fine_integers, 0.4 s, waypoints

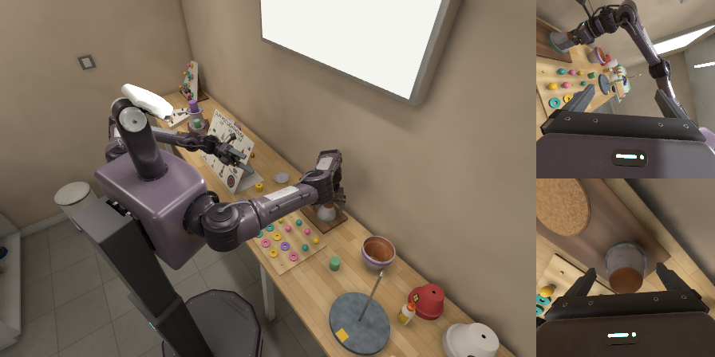R 615 -277 68, -2 0 -100, 46 -89 0, 110. L 439 24 310, 2 -100 -6, -38 -7 92, 110. Base. Camera -190 -596 1034, 57 46 -68, 60 -80 -4
61493,-27655,6848,-30494,-7511,256,10958,43924,2352,30980,16165,-3008,3199,10985,0,0,0

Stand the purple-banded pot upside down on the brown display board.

61391,-27834,8687,-30494,-7510,255,10958,43913,2349,30985,16169,-3008,3197,10985,0,6,-1
